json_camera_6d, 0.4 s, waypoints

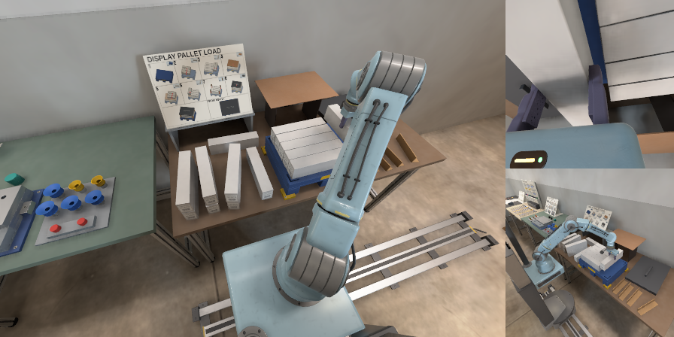R 391 -189 828, -1 60 80, -96 23 -18, 48. Base. Camera 771, 0 -60 -80
{"arm": {"position": [0.391, -0.189, 0.828], "rotation": [0.294, 0.765, -0.573, -0.956, 0.229, -0.185], "gripper": 0.048}, "base": [0.000, 0.000, 0.000]}

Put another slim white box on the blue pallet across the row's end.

{"arm": {"position": [0.391, -0.171, 0.851], "rotation": [0.286, 0.767, -0.574, -0.958, 0.223, -0.180], "gripper": 0.039}, "base": [0.000, 0.000, 0.000]}
